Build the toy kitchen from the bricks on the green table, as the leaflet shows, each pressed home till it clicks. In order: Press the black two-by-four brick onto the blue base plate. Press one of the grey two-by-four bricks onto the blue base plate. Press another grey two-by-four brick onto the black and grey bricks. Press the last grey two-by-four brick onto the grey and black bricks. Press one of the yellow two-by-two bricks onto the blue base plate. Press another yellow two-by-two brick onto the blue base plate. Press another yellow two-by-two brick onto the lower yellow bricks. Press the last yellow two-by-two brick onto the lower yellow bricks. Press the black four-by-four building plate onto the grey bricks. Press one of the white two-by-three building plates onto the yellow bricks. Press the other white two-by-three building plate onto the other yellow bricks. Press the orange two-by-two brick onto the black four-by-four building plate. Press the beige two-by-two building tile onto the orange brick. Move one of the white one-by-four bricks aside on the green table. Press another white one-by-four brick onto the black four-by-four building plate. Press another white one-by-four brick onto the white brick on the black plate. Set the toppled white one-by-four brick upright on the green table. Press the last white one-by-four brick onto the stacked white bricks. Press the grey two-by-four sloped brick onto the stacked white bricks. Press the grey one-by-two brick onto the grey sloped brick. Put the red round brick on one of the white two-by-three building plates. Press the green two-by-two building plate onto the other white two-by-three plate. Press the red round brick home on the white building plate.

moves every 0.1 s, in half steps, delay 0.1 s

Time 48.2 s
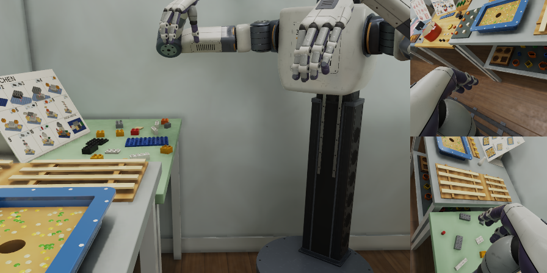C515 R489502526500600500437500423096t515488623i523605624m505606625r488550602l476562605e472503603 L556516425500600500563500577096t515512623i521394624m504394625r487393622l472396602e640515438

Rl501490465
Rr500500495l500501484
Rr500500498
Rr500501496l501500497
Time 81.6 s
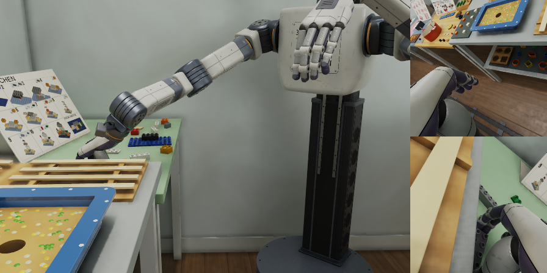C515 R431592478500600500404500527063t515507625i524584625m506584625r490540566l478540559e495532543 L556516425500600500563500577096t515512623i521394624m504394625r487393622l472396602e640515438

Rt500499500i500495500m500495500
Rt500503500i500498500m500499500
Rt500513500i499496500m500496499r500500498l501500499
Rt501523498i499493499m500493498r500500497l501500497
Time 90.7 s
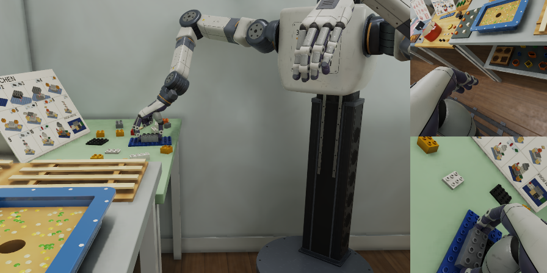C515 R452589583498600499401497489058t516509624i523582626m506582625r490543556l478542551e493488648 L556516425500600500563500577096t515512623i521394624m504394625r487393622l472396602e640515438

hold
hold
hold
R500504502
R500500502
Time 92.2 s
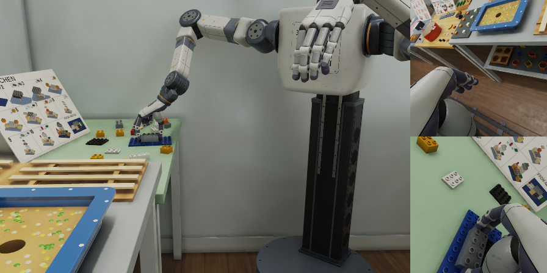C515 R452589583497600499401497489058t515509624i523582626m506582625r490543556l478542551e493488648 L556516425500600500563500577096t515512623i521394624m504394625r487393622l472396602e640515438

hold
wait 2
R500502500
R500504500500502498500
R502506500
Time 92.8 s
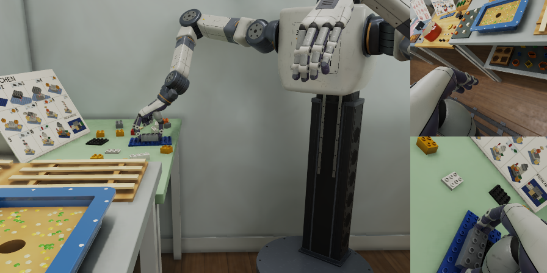C515 R452589583497600499401497489058t515509624i523582626m506582625r490543556l478542551e493488648 L556516425500600500563500577096t515512623i521394624m504394625r487393622l472396602e640515438

R500506500
R500506500
R500504500
hold
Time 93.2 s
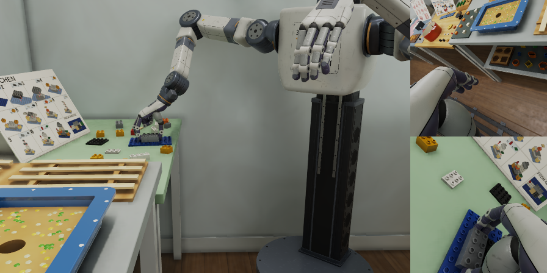C515 R452589583498600499401498490058t515509624i523582626m506582625r490543556l478542551e493488648 L556516425500600500563500577096t515512623i521394624m504394625r487393622l472396602e640515438

hold
R500500500
R500496500
R500496500500498502500
R500498500
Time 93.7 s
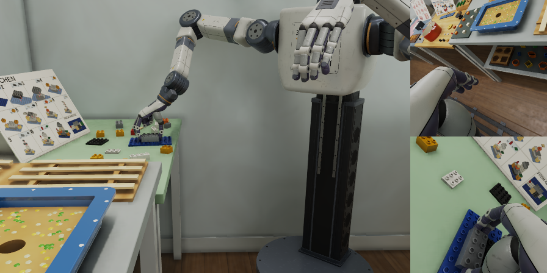C515 R452589583498600499401498489058t515509624i523582626m506582625r490543556l478542551e493488648 L556516425500600500563500577096t515512623i521394624m504394625r487393622l472396602e640515438

R502502500498500502500
R502506500
hold
R500504500
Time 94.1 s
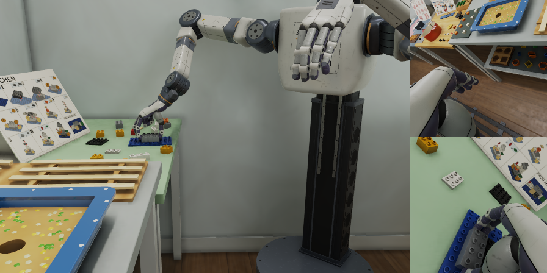C515 R452589583497600498401497489058t515509624i523582626m506582625r490543556l478542551e493488648 L556516425500600500563500577096t515512623i521394624m504394625r487393622l472396602e640515438

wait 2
R500506500t501533494i500483497m500484496
R500512500t502539492i499480497m500481496
R500516500t502541491i499479496m500480495
R500522500
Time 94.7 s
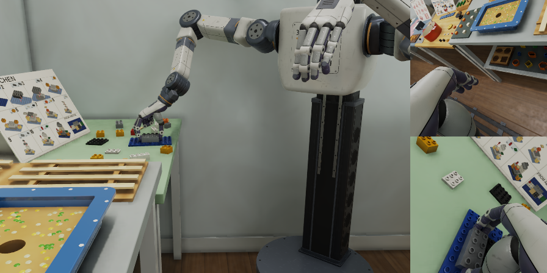C515 R452590583497600498401497489057t515509624i524581625m506581625r490543556l478542551e493489648 L556516425500600500563500577096t515512623i521394624m504394625r487393622l472396602e640515438

R500526500t502541490
R500530500
R500530500t504542490
hold
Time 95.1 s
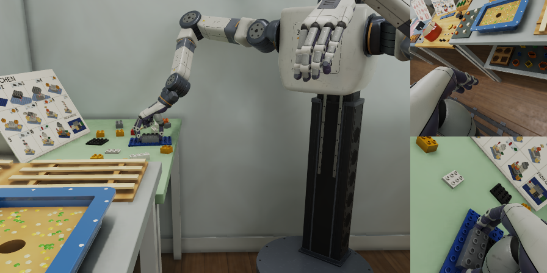C515 R452590583496600498401496490057t514508624i524580625m506581625r490543556l478542551e492490648 L557516425500600500563500577096t515512623i521394624m504394625r487393622l472396602e640515438

hold
hold
R498504500t502522498i499490499m500490498
R500504500t500501500i500500501m500499500
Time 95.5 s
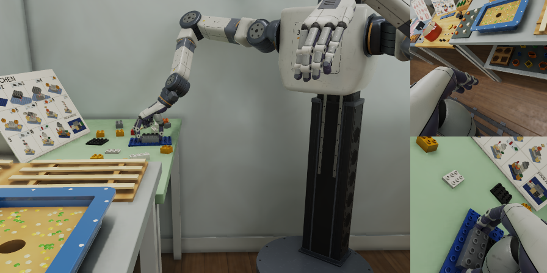C515 R452590583497600498401497490058t515508624i524581625m506581625r490543556l478542551e492489648 L557516425500600500563500577096t515512623i521394624m504394625r487393622l472396602e640515438

R500506500t499498500i500502500m500502500
R504502500t500497500i500504500m500504500
R504492500t500492499i500510499m500510500r500499502l500499501
R502482500t501492500i500510500m500511500r500497503l500498505
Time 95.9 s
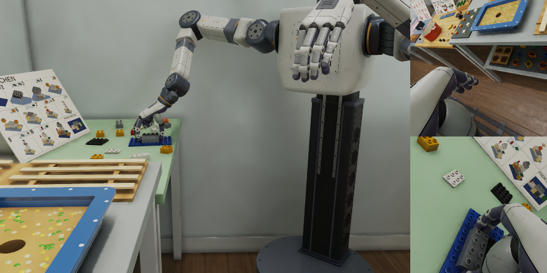C515 R453590583497600498401497489068t514503624i524586625m506586625r490543556l478542551e493489648 L556516425500600500563500577096t515512623i521394624m504394625r487393622l472396602e640515438

R498472500t501497500i500507500m500507500r500498506l500499504
R500470500i500502500m500502500r500499504l501498504
R500478500t500503500l501499504
Rr500500502l501499504
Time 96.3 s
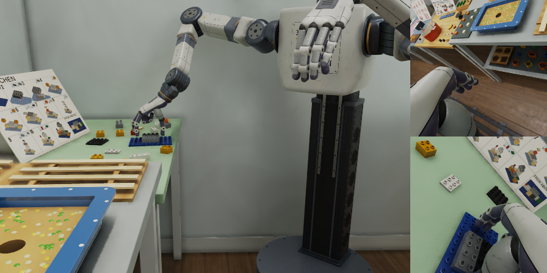C515 R452585583497600498401497489077t515501624i524592625m506593625r490541562l479539557e494485649 L556516425500600500563500577096t515512623i521394624m504394625r487393622l472396602e640515438

Rr500500502l500500503
Rr500500502
Rr500500502
Rt500514500i500487500m500488500r500500502
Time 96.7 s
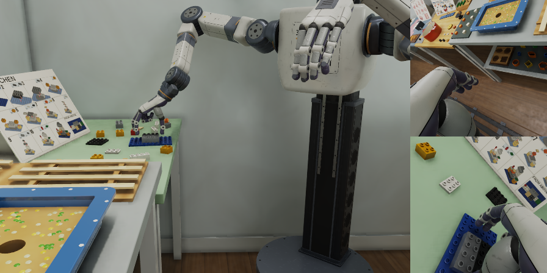C515 R452585583497600498401497489075t515502624i524592625m506592625r490540564l478539559e494485649 L556516425500600500563500577096t515512623i521394624m504394625r487393622l472396602e640515438

Rr500500502
R500500500502500498500t500513500i500487500m500488500
Rt500510500i500488500m500488500
Rt500501500i500498500m500499500
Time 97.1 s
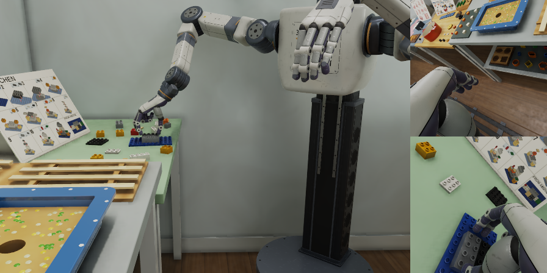C515 R452585583498600499401498489045t515517624i524576625m506578625r490540566l479539559e494485649 L556516425500600500563500577096t515512623i521394624m504394625r487393622l472396602e640515438

Rt501514498i499493499m500494499r500500498l500500499
R500502500500500498500t500502500i500497500m500496500r499500500l501500500
Rt500502500m500496500
R500500500502500498500t500498501i500501501m500500501r500500501l500500501
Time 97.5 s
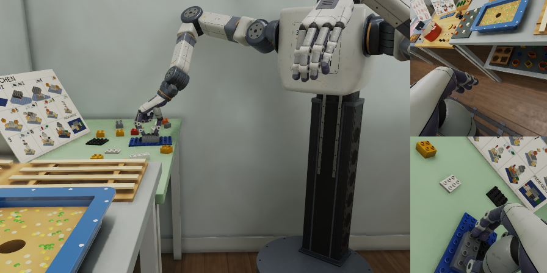C515 R452585583499600499401499489034t515523624i524571625m506572625r490540566l479539559e494485649 L556516425500600500563500577096t515512623i521394624m504394625r487393622l472396602e640515438

Rt501514498i499494499m500495499r500500499l500500499
Rt500501500i500499500m500498500r501500500l500500501
R500500500500498498500t500507499i500495499m500495499r500500499l500500499
R500502500t499493501i500503501m500501501r500500501l500500501
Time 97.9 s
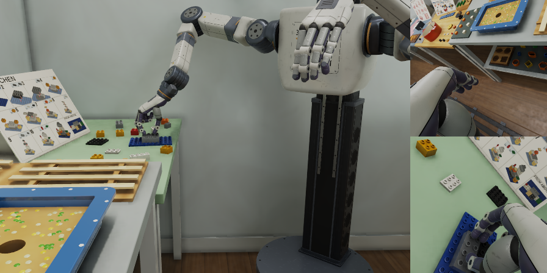C515 R453585583500600500401500489026t515528623i524568625m506569625r490540565l479539559e494485649 L556516425500600500563500577096t515512623i521394624m504394625r487393622l472396602e640515438

R500506500
R500508500
hold
R500504500i501501500
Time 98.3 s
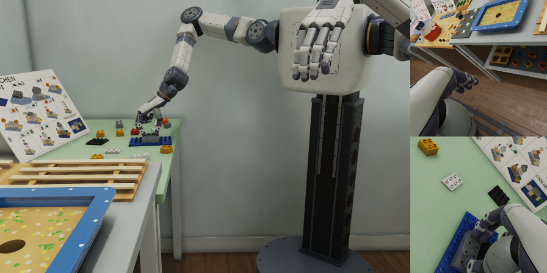C515 R453585583500600500401500488032t515523624i523570626m506570625r490540566l478539560e494485649 L556516425500600500563500577096t515512623i521394624m504394625r487393622l472396602e640515438

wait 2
R500506500
R500512500i500502500
R500518500m501501500
R502524500
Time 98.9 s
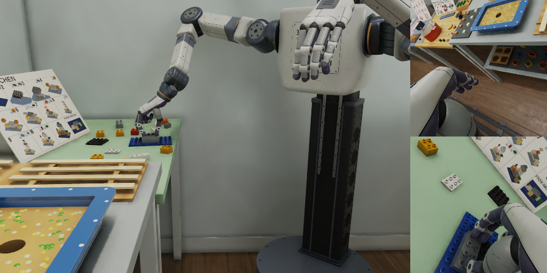C515 R452586583499600500401499488031t514523624i524569625m506569625r490540566l478539560e494486649 L556516425500600500563500577096t515512623i521394624m504394625r487393622l472396602e640515438

R502528500m501502501
R502534502i501503501
R502538502500500500500m500502501
R502540502500500502500t501502500i500501500m499500500l501500499
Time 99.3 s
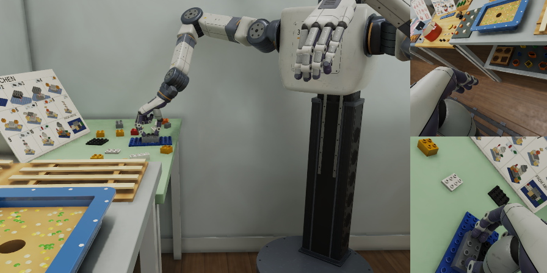C515 R453586582498600500401498489032t514524623i524570625m507570625r490540566l478539560e493487648 L557516425500600500563500577096t515512623i521394624m504394625r487393622l472396602e640515438

R502542502t502506500i500498500m500497500r500500498l501500498
R500544502500500496500t502509499i500496499m500495499r500500497l501500497
R498544504500500494500t503512498i500494499m500494498r500500497
Rr500500497l501500497
